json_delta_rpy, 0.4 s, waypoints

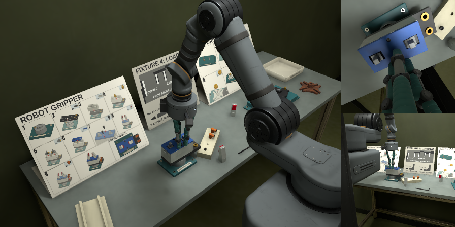R 536 12 120, 0 0 -100, 28 -96 0, 16. Base. Camera -95 592 884, 61 -52 -59, -65 -76 -1

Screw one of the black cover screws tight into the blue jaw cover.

{"arm": {"position": {"x": 0.3, "y": -0.5, "z": -0.3}, "rotation": {"roll": 0.0, "pitch": -0.1, "yaw": -15.7}, "grip": 0.00}, "base": {"forward": -0.7, "left": 0.0, "turn_left": 0.0}}
